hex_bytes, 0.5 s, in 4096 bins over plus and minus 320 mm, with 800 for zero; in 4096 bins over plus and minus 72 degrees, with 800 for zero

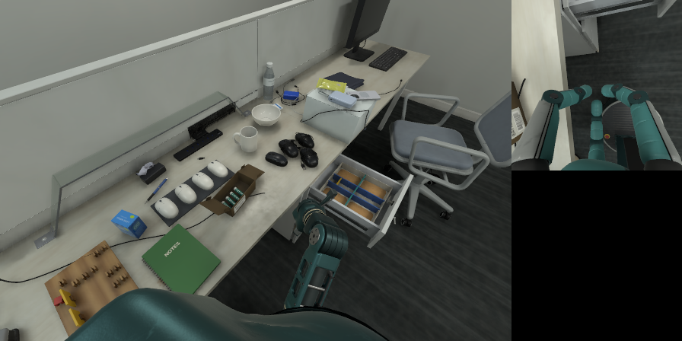R 166 652 340, 11 93 35, 25 31 -92, 19, tips 0 -18 152, 16 9 153, -15 9 153. Base. Head 41 49. Camera 1471, 0 76 65, 100 0 0

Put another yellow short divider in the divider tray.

56F65060993980B4FDDF7800800800800800800800800800800800800800800
